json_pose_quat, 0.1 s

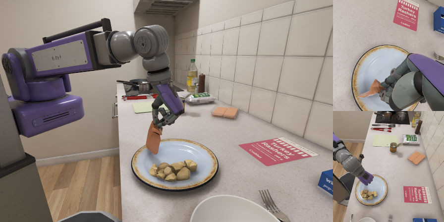R 114 -491 125, -7 46 -88, 42 -79 -45, 0, tips 15 36 122, 23 49 119, 8 48 123, -8 29 64, -17 31 57. Camera -294 -743 324, 82 47 -32, 49 -87 -1
{"arm": {"position": [0.114, -0.491, 0.125], "rotation": [0.241, -0.946, -0.214, -0.019], "gripper": 0.000, "thumb": [0.015, 0.036, 0.122], "index": [0.023, 0.049, 0.119], "middle": [0.008, 0.048, 0.123], "ring": [-0.008, 0.029, 0.064], "little": [-0.017, 0.031, 0.057]}}

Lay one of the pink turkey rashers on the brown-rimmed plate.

{"arm": {"position": [0.120, -0.507, 0.097], "rotation": [0.232, -0.948, -0.215, -0.020], "thumb": [0.016, 0.051, 0.116], "index": [0.022, 0.044, 0.118], "middle": [0.005, 0.040, 0.119], "ring": [-0.008, 0.029, 0.063]}}
